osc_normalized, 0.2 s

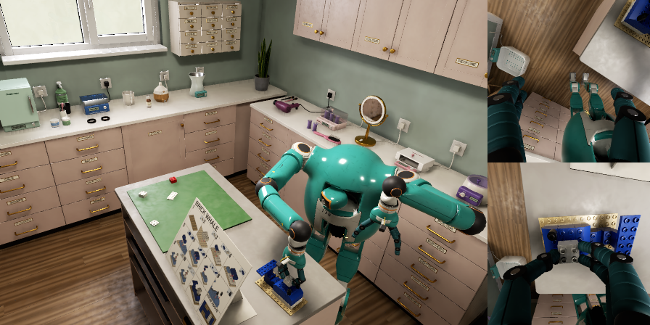R 568 -59 107, -2 -5 -100, -37 -93 5, 26, tips 0 -21 144, 12 21 146, -12 21 146. L 399 183 266, 0 0 -100, 0 -100 0, 126, tips 0 75 145, 12 -74 147, -12 -74 147. Base. Camera 1460 160 1105, -78 -38 -50, -46 89 5

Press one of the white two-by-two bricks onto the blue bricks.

[0.000, -0.003, -0.047, 0.000, 0.000, 0.000, 0.83, 0.000, 0.000, 0.000, 0.000, 0.000, 0.000, 0.000, 0.000, 0.000, 0.000, 0.000, 0.000, 0.000, 0.000, 0.000, -1.00, 0.000, 0.000, 0.000, 0.000, 0.000, 0.000, 0.000, 0.000, 0.000, 0.000, 0.000, 0.000]
